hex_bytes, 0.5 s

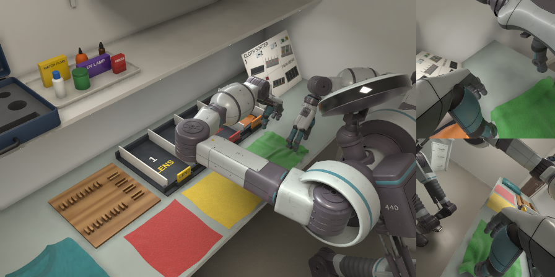R 421 1051 1286, 0 100 0, -67 0 -75, 76, tips 21 9 153, 30 106 155, 5 106 155. L 312 1049 1432, 0 100 1, -66 1 -75, 76, tips 21 -10 153, 30 -106 155, 6 -106 154. Base. Camera 1131, 1 63 78, 100 -2 0

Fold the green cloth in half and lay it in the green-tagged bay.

7EE9CC7CD8008008005B3800800800800800800800800800877A8A7CE8008008005CA800800800800800800800800800800800800
